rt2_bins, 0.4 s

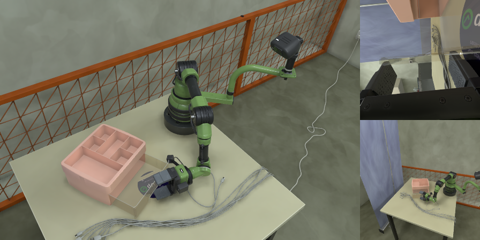R 419 -35 72, 57 -82 -3, -10 -3 -99, 94. Camera 1055 89 995, -73 -7 -68, -14 99 4

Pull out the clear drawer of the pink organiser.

0 130 133 124 128 128 128 0
